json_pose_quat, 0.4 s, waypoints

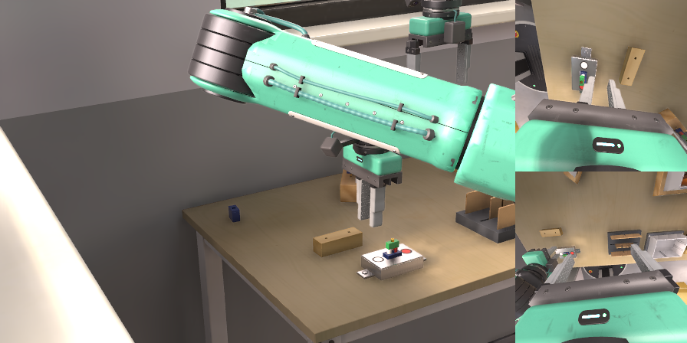R 571 -57 277, 0 0 -100, 0 -100 0, 110. L 514 154 85, 0 3 -100, 99 -11 0, 26. Camera -369 907 597, 80 -48 -34, -53 -85 -5
{"right": {"position": [0.571, -0.057, 0.277], "rotation": [0.001, 1.000, 0.000, -0.001], "gripper": 0.110}, "left": {"position": [0.514, 0.154, 0.085], "rotation": [0.011, -0.746, -0.665, -0.010], "gripper": 0.026}}

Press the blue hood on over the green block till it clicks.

{"right": {"position": [0.572, -0.057, 0.276]}, "left": {"position": [0.610, 0.184, 0.076], "rotation": [0.024, -0.760, -0.649, -0.028], "gripper": 0.029}}
